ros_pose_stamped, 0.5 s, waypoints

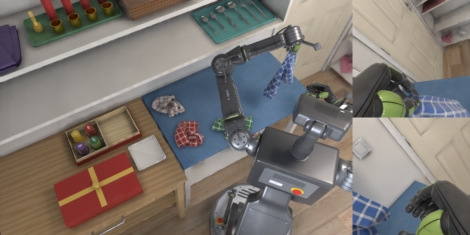R 528 -26 999, 0 97 -24, 100 0 1, 30, tips 15 24 124, 21 69 125, 4 70 125, -12 70 121, -28 72 109. L 525 118 1216, 8 -1 -100, -98 17 -8, 0, tips 18 -49 122, 21 -63 125, 4 -46 125, -12 -51 121, -28 -53 110. Base. Camera -578 204 2206, 49 24 -84, 39 -92 -4
right_pose: {position: {x: 0.5284, y: -0.0259, z: 0.9989}, orientation: {x: -0.555, y: -0.557, z: -0.439, w: 0.435}}
right_gripper: {position: 0.0301}
right_thumb: {thumb_x: 0.0151, thumb_y: 0.0244, thumb_z: 0.1244}
right_index: {index_x: 0.0209, index_y: 0.0692, index_z: 0.1249}
right_middle: {middle_x: 0.0038, middle_y: 0.0698, middle_z: 0.1254}
right_ring: {ring_x: -0.0124, ring_y: 0.0700, ring_z: 0.1215}
right_little: {little_x: -0.0276, little_y: 0.0717, little_z: 0.1090}
left_pose: {position: {x: 0.5249, y: 0.1178, z: 1.2157}, orientation: {x: -0.645, y: 0.763, z: -0.031, w: 0.029}}
left_gripper: {position: 0.0000}
left_thumb: {thumb_x: 0.0183, thumb_y: -0.0487, thumb_z: 0.1224}
left_index: {index_x: 0.0212, index_y: -0.0630, index_z: 0.1248}
left_middle: {middle_x: 0.0036, middle_y: -0.0462, middle_z: 0.1247}
left_ring: {ring_x: -0.0125, ring_y: -0.0511, ring_z: 0.1212}
left_little: {little_x: -0.0280, little_y: -0.0530, little_z: 0.1095}
base: {forward: 0.0000, left: 0.0000, turn_left: 0.000}

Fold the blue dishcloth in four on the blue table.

right_pose: {position: {x: 0.5285, y: -0.0257, z: 0.9989}, orientation: {x: -0.555, y: -0.557, z: -0.439, w: 0.435}}
right_thumb: {thumb_x: 0.0150, thumb_y: 0.0245, thumb_z: 0.1244}
right_index: {index_x: 0.0211, index_y: 0.0699, index_z: 0.1248}
right_ring: {ring_x: -0.0122, ring_y: 0.0698, ring_z: 0.1214}
right_little: {little_x: -0.0273, little_y: 0.0714, little_z: 0.1088}
left_pose: {position: {x: 0.5199, y: 0.1136, z: 1.2157}, orientation: {x: -0.518, y: 0.855, z: -0.034, w: 0.025}}
left_gripper: {position: 0.0001}
left_thumb: {thumb_x: 0.0157, thumb_y: -0.0543, thumb_z: 0.1201}
left_index: {index_x: 0.0209, index_y: -0.0605, index_z: 0.1240}
left_middle: {middle_x: 0.0038, middle_y: -0.0441, middle_z: 0.1235}
left_little: {little_x: -0.0280, little_y: -0.0531, little_z: 0.1095}
base: {forward: -0.0001, left: 0.0000, turn_left: 0.000}
